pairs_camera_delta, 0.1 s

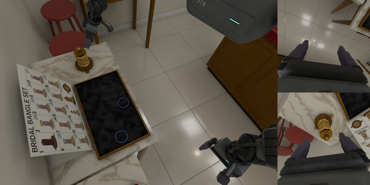R -273 -290 862, -43 48 76, -5 83 -55, 94. L 272 241 570, -10 48 87, -59 -73 34, 94. Base. Camera 829, 5 -49 -87

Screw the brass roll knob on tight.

done
